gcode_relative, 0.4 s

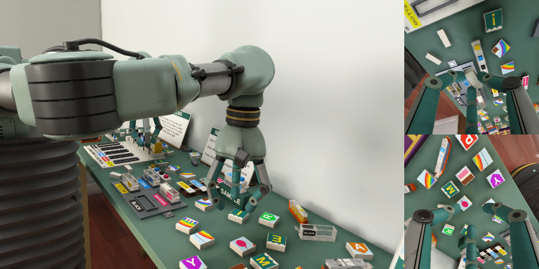R 409 -542 129, 0 0 -100, -34 94 0, 45, tips 0 -30 147, 26 15 147, -26 15 147. L 429 -84 116, 4 -15 -99, 98 19 1, 23, tips 0 19 146, 17 -9 146, -17 -9 146. Base. Camera 64 -918 390, 55 79 -26, 83 -56 5

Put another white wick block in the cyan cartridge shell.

T1 G91 G1 X0.0 Y-0.4 Z-0.2 A0.0 B0.0 C0.0 S44.5
T2 G91 G1 X-16.4 Y-40.0 Z-36.5 A-0.2 B0.1 C-7.7 S7.9
T2 M100 (index) 0.3 -1.0 -0.3
T2 M100 (middle) -0.9 -1.4 0.7
